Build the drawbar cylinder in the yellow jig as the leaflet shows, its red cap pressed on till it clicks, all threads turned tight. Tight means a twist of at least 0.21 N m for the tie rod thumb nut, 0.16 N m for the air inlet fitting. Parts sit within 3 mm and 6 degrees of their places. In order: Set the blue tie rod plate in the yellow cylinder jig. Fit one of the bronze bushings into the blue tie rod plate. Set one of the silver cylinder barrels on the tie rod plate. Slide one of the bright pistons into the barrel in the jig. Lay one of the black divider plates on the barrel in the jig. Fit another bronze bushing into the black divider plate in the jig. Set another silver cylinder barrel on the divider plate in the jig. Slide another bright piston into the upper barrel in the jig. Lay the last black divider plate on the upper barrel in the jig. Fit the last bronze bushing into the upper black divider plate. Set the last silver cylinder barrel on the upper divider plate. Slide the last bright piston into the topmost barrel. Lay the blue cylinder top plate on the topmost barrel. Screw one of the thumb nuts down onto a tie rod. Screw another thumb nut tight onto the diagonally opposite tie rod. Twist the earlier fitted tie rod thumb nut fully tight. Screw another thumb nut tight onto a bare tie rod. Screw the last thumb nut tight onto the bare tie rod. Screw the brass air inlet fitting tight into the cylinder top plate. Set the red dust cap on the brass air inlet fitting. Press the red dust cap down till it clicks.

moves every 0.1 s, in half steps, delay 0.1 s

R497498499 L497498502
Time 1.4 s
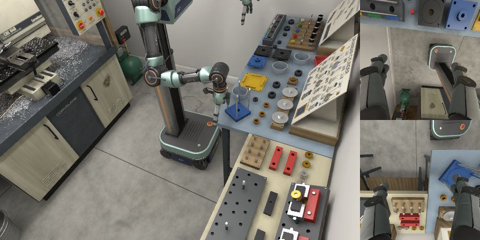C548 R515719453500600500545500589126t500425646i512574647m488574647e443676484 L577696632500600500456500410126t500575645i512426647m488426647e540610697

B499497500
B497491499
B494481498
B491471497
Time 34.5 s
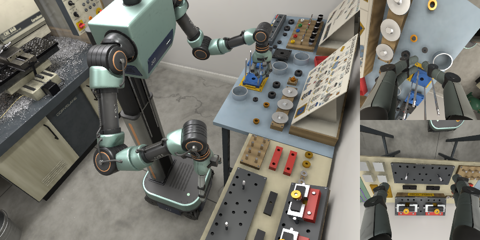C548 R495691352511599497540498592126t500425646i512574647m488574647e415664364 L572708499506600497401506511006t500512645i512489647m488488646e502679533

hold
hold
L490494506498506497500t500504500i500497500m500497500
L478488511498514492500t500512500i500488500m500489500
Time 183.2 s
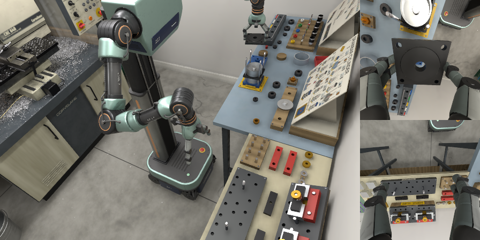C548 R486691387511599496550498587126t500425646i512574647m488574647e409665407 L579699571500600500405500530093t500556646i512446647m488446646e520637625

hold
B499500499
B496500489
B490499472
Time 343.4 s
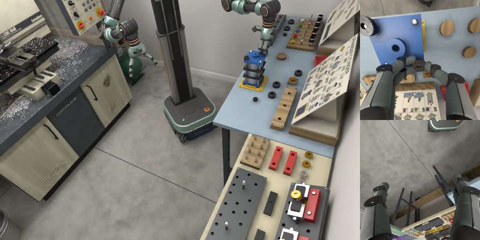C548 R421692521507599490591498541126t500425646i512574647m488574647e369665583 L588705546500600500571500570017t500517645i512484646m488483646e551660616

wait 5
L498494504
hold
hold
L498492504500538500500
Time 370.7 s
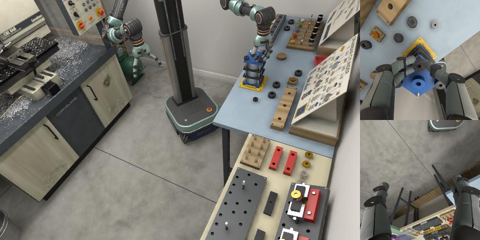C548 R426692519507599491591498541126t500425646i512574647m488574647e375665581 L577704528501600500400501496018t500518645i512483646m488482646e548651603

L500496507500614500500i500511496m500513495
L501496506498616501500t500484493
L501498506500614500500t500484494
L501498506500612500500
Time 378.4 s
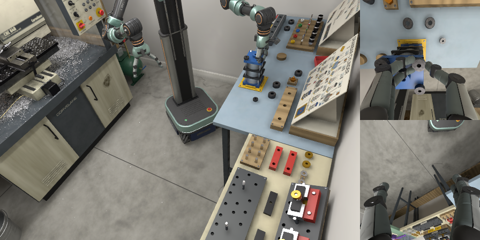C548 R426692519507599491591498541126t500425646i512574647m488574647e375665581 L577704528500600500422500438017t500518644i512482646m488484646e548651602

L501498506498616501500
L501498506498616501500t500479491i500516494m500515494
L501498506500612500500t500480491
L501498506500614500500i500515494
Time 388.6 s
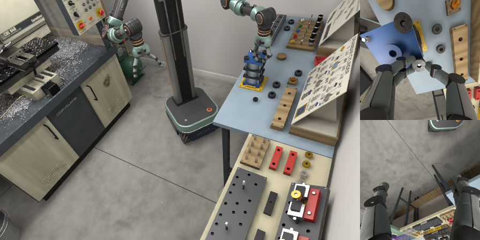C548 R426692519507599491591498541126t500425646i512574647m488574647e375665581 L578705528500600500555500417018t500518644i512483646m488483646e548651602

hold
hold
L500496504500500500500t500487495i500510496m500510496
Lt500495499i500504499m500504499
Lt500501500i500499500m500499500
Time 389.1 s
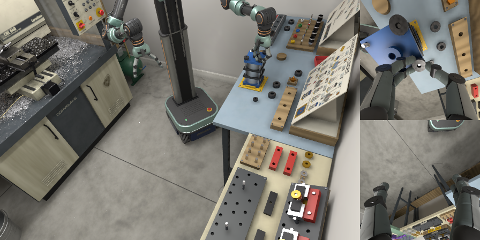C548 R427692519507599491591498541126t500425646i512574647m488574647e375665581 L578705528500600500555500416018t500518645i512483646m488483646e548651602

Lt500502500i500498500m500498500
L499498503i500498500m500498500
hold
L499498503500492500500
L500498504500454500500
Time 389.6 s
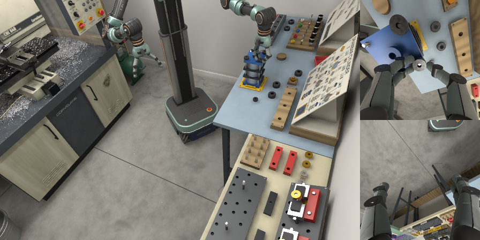C548 R426692519507599490591498541126t500425646i512574647m488574647e375665581 L578704528500600500556500417023t500521645i512480646m488481646e548651602

L500498504500414500500
L501498506500394500500
L501498506500388500500
L501498506500390500500
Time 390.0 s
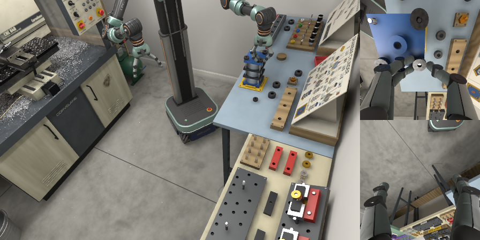C548 R426692519507599491591498541126t500425646i512574647m488574647e375665581 L578704528500600500594500465024t500521645i512480646m488481646e548651603

L501498506500390500500
L500498504500388500500t500500499
L499498505500388500500
L499498505500386500500
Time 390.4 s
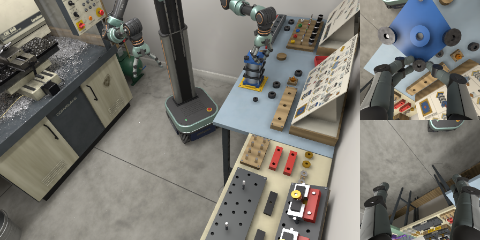C548 R426692519507599490591498541126t500425646i512574647m488574647e375665581 L578704529500600500590500543024t500521645i512480646m488480646e548652603

L499498505500388500500
L499498503500388500500
L499498503500390500500
L498498504500386500500
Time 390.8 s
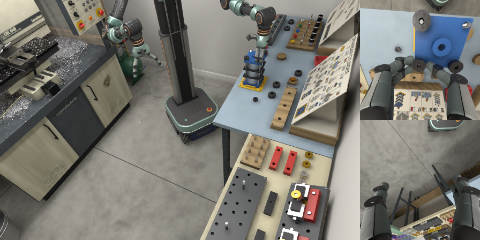C548 R426692519507599490591498541126t500425646i512574647m488574647e375665581 L578704529500600500520500598024t500521644i512480646m488480646e548652603

L499498505500386500500
L500498504500390500500
L499498503500388500500
L499498503500386500500
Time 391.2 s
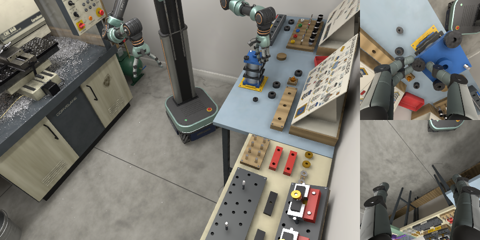C548 R426692519507599491591498541126t500425646i512574647m488574647e375665581 L577704529500600500442500582024t500521644i512480646m488480646e548652603

L499498503499388498500
L499498503499388498500
L499498503500388500500
L499498503500388500500
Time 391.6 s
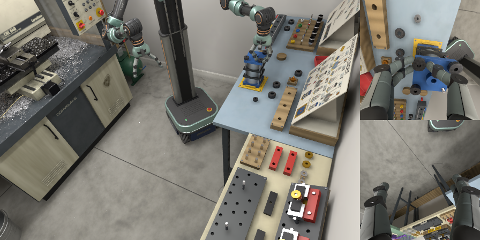C548 R426692519507599490591498541126t500425646i512574647m488574647e375665581 L577704529500600500401500513024t500521644i512480646m488480646e548652603

L501498502500388500500
L501498502500386500500
L501498502500390500500
L501498502499390498500
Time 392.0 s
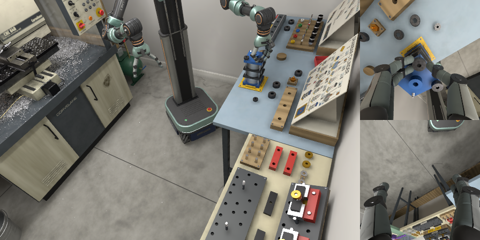C548 R426692519507599490591498541126t500425646i512574647m488574647e375665581 L577705528500600501423500436024t500521644i512480646m488480646e548651602

L501496502499390498500t500500501i500499500m500499500
L501496502500388500500
L502498503500394500500
L502498503500434500500t500501500i500499500m500499500
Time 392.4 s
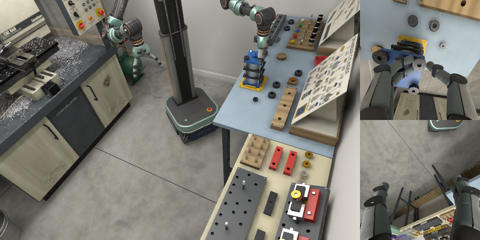C548 R426692519507599490591498541126t500425646i512574647m488574647e375665581 L577704528500600501492501400025t500521645i512479646m488479646e548651602

L500498504500476500500t500501500m500499500
hold
hold
Lt500497500i500503500m500504500
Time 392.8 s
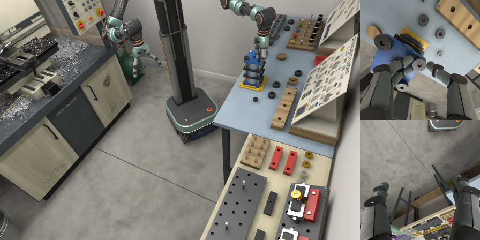C548 R426692519507599490591498541126t500425646i512574647m488574647e375665581 L578704528500600501503501400027t500522645i512478646m488478646e548651602

Lt500496500i500504500m500505500
Li500504500
Lt500502500i500504500m500505500
Lt500499500i500501500m500501500
Lt500487496i500509497m500509497
Lt500474489i500517493m500517493
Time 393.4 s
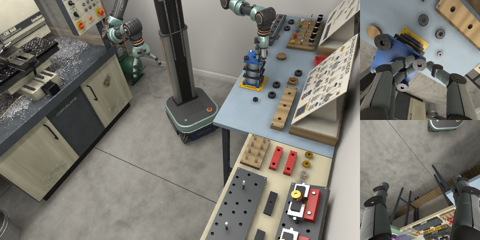C548 R426692519507599490591498541126t500425646i512574647m488574647e375665581 L578704528500600501502501400020t500520645i512482646m488484647e548651602

Lt500467482i500524489m500524488
L500498504498508501500
L500498504498546501500i500525489m500525489
L500498504500588500500
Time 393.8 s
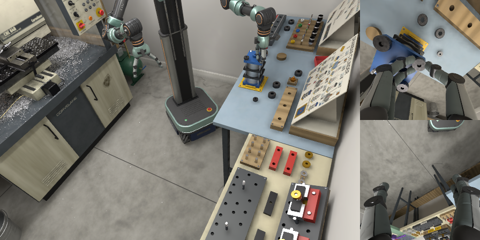C548 R426692519507599491591498541126t500425646i512574647m488574647e375665581 L577705528500600500480500402017t500518645i512483646m488484646e548651602

L499498503500610500500
L499498503498612501500
L499498503498612501500
L500498504498614501500
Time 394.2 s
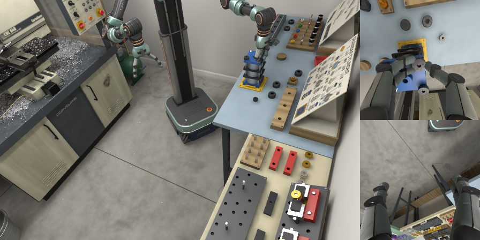C548 R426692519507599490591498541126t500425646i512574647m488574647e375665581 L577705528500600500421500439017t500517644i512483646m488484646e548651602

L500498504500616500500
L499498503500614500500
L499498503498614501500
L500498504498612501500
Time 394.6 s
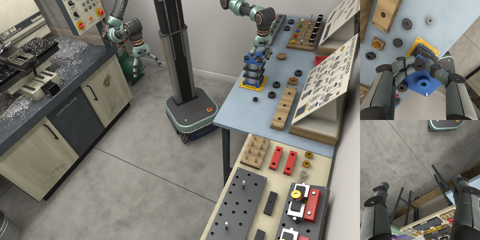C548 R426692519507599490591498541126t500425646i512574647m488574647e375665581 L577705529500600500404500528017t500517644i512483646m488484646e548651603

L500498504498612501500
L499498503501612502500
L500498504501614502500
L499498505500614500500
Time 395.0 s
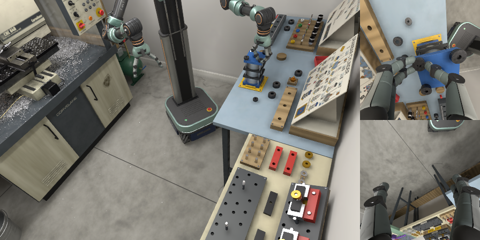C548 R427692519507599490591498541126t500425646i512574647m488574647e375665581 L578705529500600500447500585017t500518644i512483646m488484646e548652603

L499498505500612500500
L499498505501614502500
L499498505501614502500
L499498505500606500500
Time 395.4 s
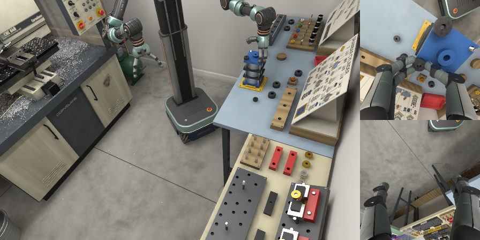C548 R427692519507599491591498541126t500425646i512574647m488574647e375665581 L578705529500600500536500593017t500517644i512483646m488484646e548652603

L499498505500566500500
L499498505502524499500
hold
hold
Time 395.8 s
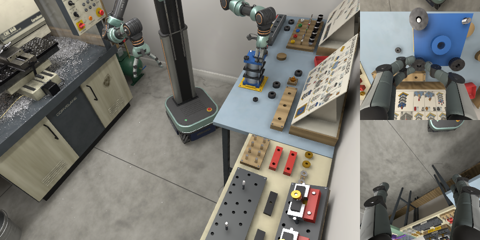C548 R426692519507599491591498541126t500425646i512574647m488574647e375665581 L578705529501600500554500584017t500517644i512483646m488484646e548652603

L499498505501526502500
L499498505501552502500
L499498505500560500500
L499498505500558500500
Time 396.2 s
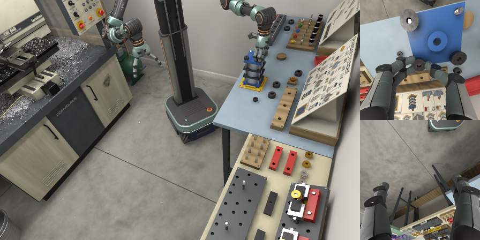C548 R427692519507599491591498541126t500425646i512574647m488574647e375665581 L578705529500600499579500561017t500518644i512483646m488484646e548652603

L499498505502536499500
L500498507502514499500
hold
hold
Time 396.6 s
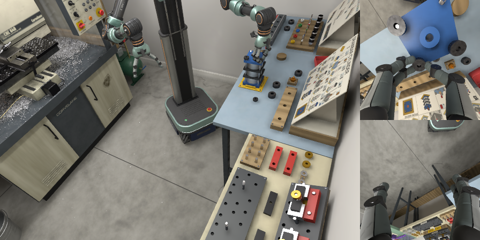C548 R426692519507599491591498541126t500425646i512574647m488574647e375665581 L578705529500600500586500552017t500518644i512483646m488484646e548652603

L500498507500516500500
L500498507500528500500
L500498507502522499500
L500498507503510501500
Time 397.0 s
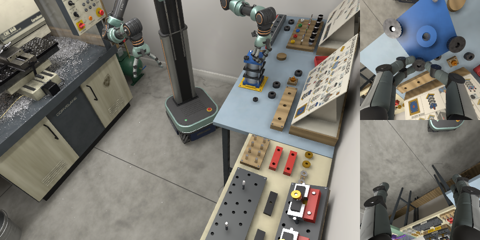C548 R426692519507599491591498541126t500425646i512574647m488574647e375665581 L578705528500600499592500540017t500518644i512483646m488484646e548652603

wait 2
Lt500477489i500519492m500520491
L500500507t500492497i500507498m500507498
Lt500501500i500499500m500499500
L500498507t500502500i500498500m500498500
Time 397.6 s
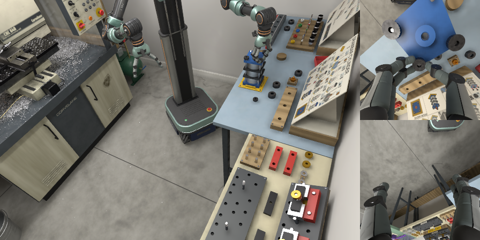C548 R426692519507599491591498541126t500425646i512574647m488574647e375665581 L578705528500600500592500539020t500519645i512482646m488483647e548651603

L500498507500500500500t500502500i500497500m500497500
L501496506t500503500i500496500m500496500
L500486504t500506500i500495500m500493500
L500476504t500504500m500493499
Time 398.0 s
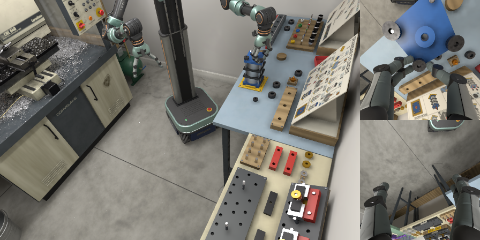C548 R426692519507599490591498541126t500425646i512574647m488574647e375665581 L578703529500600500592500539031t500525645i512477646m488477647e548652603

L499472503m500496499
L499474503m500499500
L501482502
L502492503
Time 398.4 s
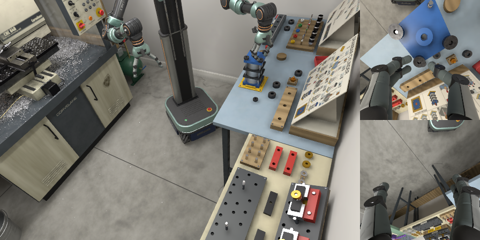C548 R426692519507599490591498541126t500425646i512574647m488574647e375665581 L578699529500600500592500539033t500525645i512475646m488474646e548651602

hold
L500498504
B500500499
B502501492
B506503477
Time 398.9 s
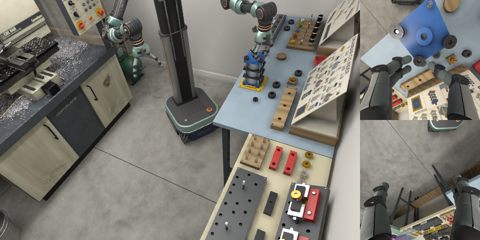C548 R426691520507599490592498540126t500425646i512574647m488574647e375665582 L577699528500600500592500538033t500525645i512475646m488474646e548651602

B511505460
B515507446
B517508437
B519509430
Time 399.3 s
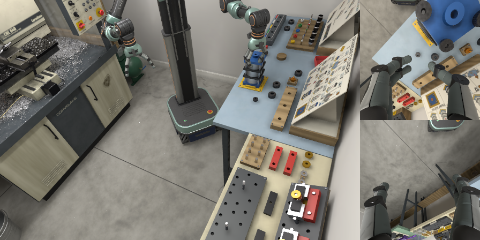C548 R408692523505599490597498524126t500425646i512574647m488574647e370665591 L559699505500600500598500522033t500525645i512475646m488474646e544651586

B519509429
B518509431
B516507440
B513506450
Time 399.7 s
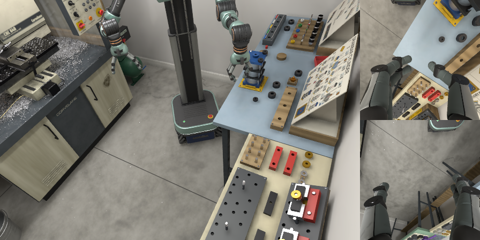C548 R390692531503599489600498505126t500425646i512574647m488574647e365665606 L534699484500600500600500503033t500525645i512475646m488474646e535651565

B509504466
B504502482
hold
hold
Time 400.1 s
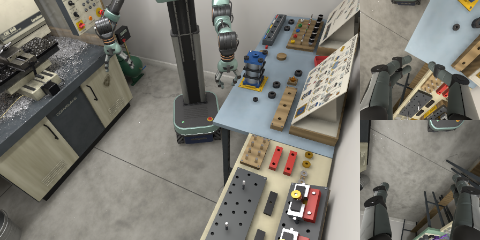C548 R385692533502599489600498500126t500425646i512574647m488574647e363665611 L527699480500600500600500498033t500525645i512475646m488474646e530651559

hold
hold
hold
hold
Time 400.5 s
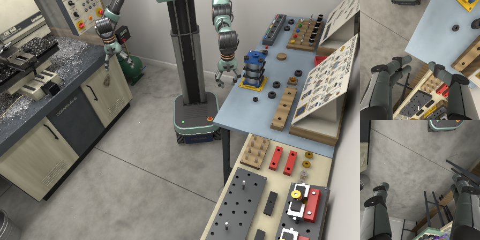C548 R385692533502599488600498500126t500425646i512574647m488574647e364665611 L527699480500600500600500498033t500525645i512475646m488474646e530651559

hold
hold
hold
L512506509500490500500t500503500i500498500m500499500
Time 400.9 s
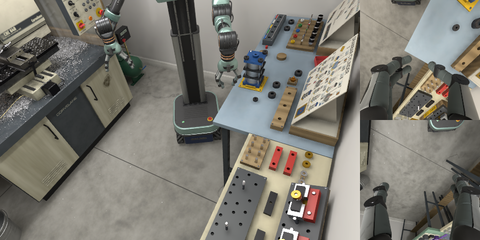C548 R385692533502599489600498500126t500425646i512574647m488574647e364665611 L528699480500600500600500499033t500526645i512475646m488474646e530651559

L523518514500476500500
L538534521500458500500
L550546528500444500500m500499500
L557552533500434500500
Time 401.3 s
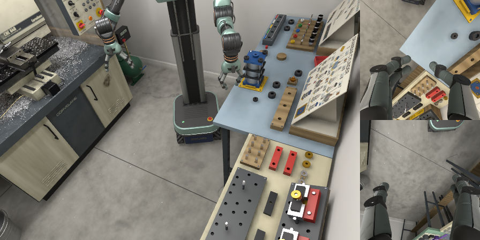C548 R385692533502599489600498500126t500425646i512574647m488574647e364665611 L534706484500600500596500526037t500528645i512473646m488474646e535657563

L559552532498432501500
L560554534500430500500
L560554534500430500500
L559552532500432500500
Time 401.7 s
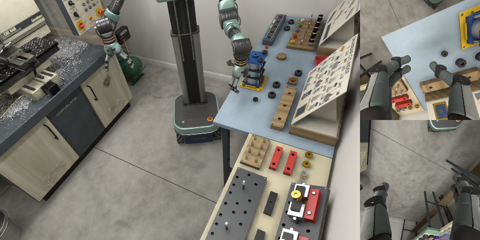C548 R385692533502599489600498500126t500425646i512574647m488574647e364665611 L547718491500600500572500570038t500528645i512473646m488473647e543663570

L559554532500432500500
L557554533500432500500
L557554533500432500500
L557552533500432500500
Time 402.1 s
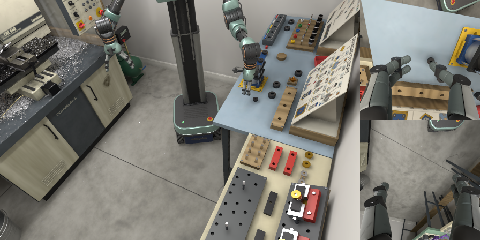C548 R385692533502599489600498500126t500425646i512574647m488574647e364665611 L561731498500600500522500597038t500528645i512473646m488473647e550667576

L554548531499438498500
L540536525499452498500
L526524517500468500500
L514510508500484500500
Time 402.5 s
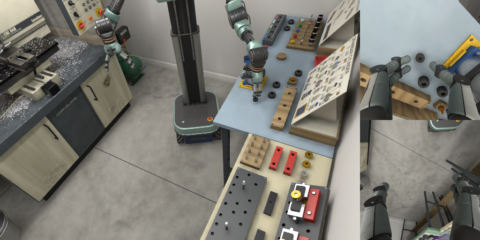C548 R385691533502599489600498500126t500425646i512574647m488574647e364665611 L568738502500600500492500600038t500528645i512473646m488473647e555669580

L504502502
hold
L499498503500500500500
hold
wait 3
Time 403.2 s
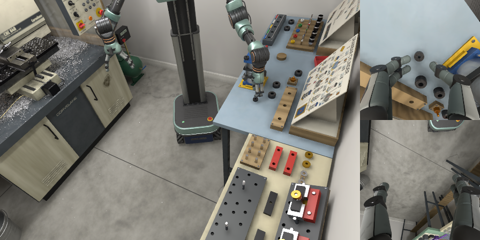C548 R385692533502599489600498500126t500425646i512574647m488574647e364665610 L569739502500600500490500600038t500528645i512473646m488473647e555669580

hold
L498498501
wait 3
L501512502
L501528502
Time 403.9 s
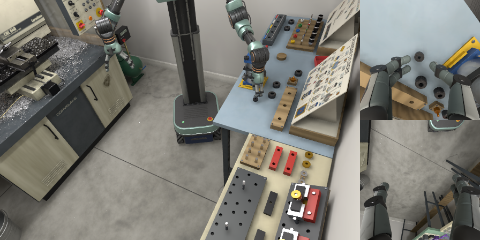C548 R385692533502599489600498500126t500425646i512574647m488574647e364665611 L568740502500600500490500600038t500528645i512473646m488473647e555668580

L501544502
L501548502
L501540502
L502526503
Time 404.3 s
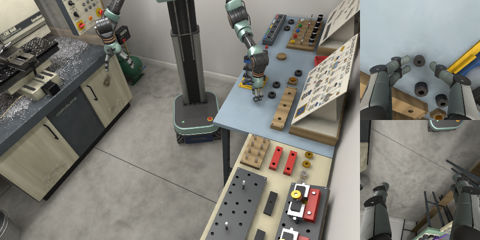C548 R385692533502599489600498500126t500425646i512574647m488574647e364665611 L568749502500600501490499600038t500528645i512473646m488473647e554666576

L500510504
L499500503498502501500
hold
L502498503
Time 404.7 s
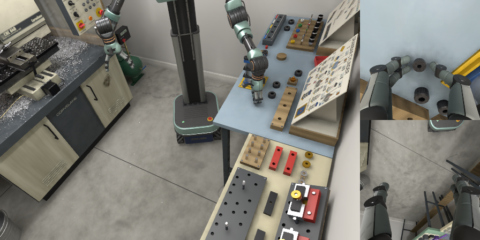C548 R385692533502599489600498500126t500425646i512574647m488574647e364665611 L568751502499600500491500600038t500528645i512473646m488473647e554666576

hold
hold
L501498502
L503498501
hold
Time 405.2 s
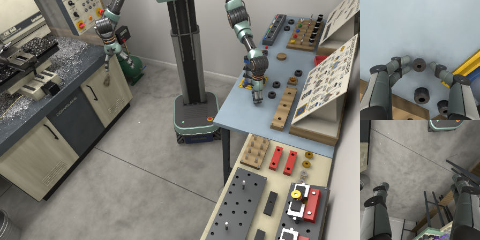C548 R385692533502599489600498500126t500425646i512574647m488574647e364665611 L569751502499600500491500600038t500528645i512473646m488473647e554666576

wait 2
Lt500496500i500505500m500505500
hold
Lt500496500m500505500
Lt500496500i500505500m500505500
